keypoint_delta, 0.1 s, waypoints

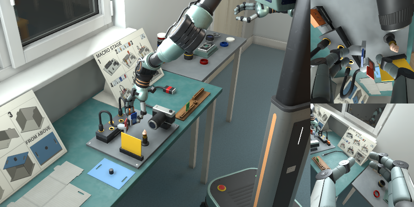R 414 615 1748, -97 24 4, -7 -41 91, 30, tips 0 -24 146, 12 23 146, -12 23 147. L -93 903 1291, -25 96 -9, 56 7 -83, 56, tips 0 38 145, 12 -35 147, -12 -35 147. Base. Camera 1744, 0 55 84, 100 0 0

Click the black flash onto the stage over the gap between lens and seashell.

R500500499500502497500498505t500500500i500500500m500500500 L500500499503500497497499506t500501500i500496500m500497500 B500500500
